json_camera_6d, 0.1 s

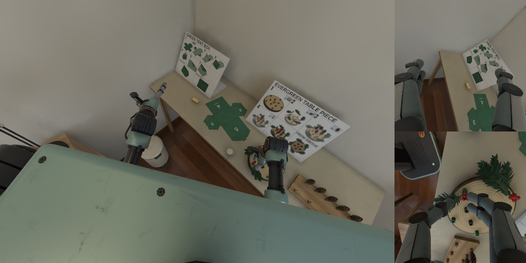R 320 170 790, 2 48 88, 42 -80 43, 23, tips 0 -20 145, 12 20 146, -12 20 146. L -211 -172 678, -12 -64 76, 83 -49 -28, 126, tips 0 75 145, 12 -74 147, -12 -74 147. Base. Camera 873, 0 -46 -89
{"right": {"position": [0.320, 0.170, 0.790], "rotation": [-0.906, -0.362, 0.219, 0.423, -0.800, 0.425], "gripper": 0.023, "thumb": [0.000, -0.020, 0.145], "index": [0.012, 0.020, 0.146], "middle": [-0.012, 0.020, 0.146]}, "left": {"position": [-0.211, -0.172, 0.678], "rotation": [-0.548, -0.593, -0.590, 0.828, -0.487, -0.279], "gripper": 0.126, "thumb": [0.000, 0.075, 0.145], "index": [0.012, -0.074, 0.147], "middle": [-0.012, -0.074, 0.147]}, "base": [0.000, 0.000, 0.000]}

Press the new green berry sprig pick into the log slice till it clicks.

{"right": {"position": [0.315, 0.177, 0.784], "rotation": [-0.906, -0.362, 0.219, 0.423, -0.800, 0.425], "gripper": 0.023, "thumb": [0.000, -0.020, 0.145], "index": [0.012, 0.020, 0.146], "middle": [-0.012, 0.021, 0.146]}, "left": {"position": [-0.211, -0.172, 0.678], "rotation": [-0.547, -0.593, -0.590, 0.828, -0.486, -0.279], "gripper": 0.126, "thumb": [0.000, 0.075, 0.145], "index": [0.012, -0.074, 0.147], "middle": [-0.012, -0.074, 0.147]}, "base": [0.000, 0.000, 0.000]}
